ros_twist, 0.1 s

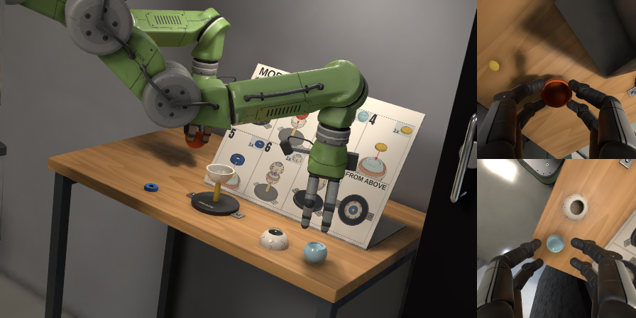R 439 -386 93, 0 0 -100, 76 65 0, 45, tips 18 -31 147, 18 31 147, -18 31 147, -18 -31 147. L 547 107 78, 1 0 -100, -50 -87 0, 35, tips 19 25 146, 18 -25 146, -18 -25 146, -18 25 146. Base. Camera -633 -1250 667, 66 67 -33, 74 -66 14

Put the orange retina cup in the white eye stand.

right_twist: {linear: {x: 0.000, y: 0.000, z: 0.000}, angular: {x: 0.00, y: 0.00, z: 0.00}}
right_gripper: {position: 0.046}
right_thumb: {thumb_x: 0.000, thumb_y: 0.000, thumb_z: 0.000}
right_index: {index_x: 0.000, index_y: 0.000, index_z: 0.000}
right_middle: {middle_x: 0.000, middle_y: 0.000, middle_z: 0.000}
right_ring: {ring_x: 0.000, ring_y: 0.000, ring_z: 0.000}
left_twist: {linear: {x: -0.137, y: -0.094, z: 0.112}, angular: {x: 0.02, y: 0.00, z: -0.09}}
left_gripper: {position: 0.019}
left_thumb: {thumb_x: 0.000, thumb_y: 0.000, thumb_z: 0.000}
left_index: {index_x: 0.000, index_y: 0.010, index_z: 0.000}
left_middle: {middle_x: 0.000, middle_y: 0.010, middle_z: 0.000}
left_ring: {ring_x: 0.000, ring_y: -0.011, ring_z: 0.000}
cmd_vel: {linear: {x: 0.000, y: 0.000}, angular: {z: 0.00}}
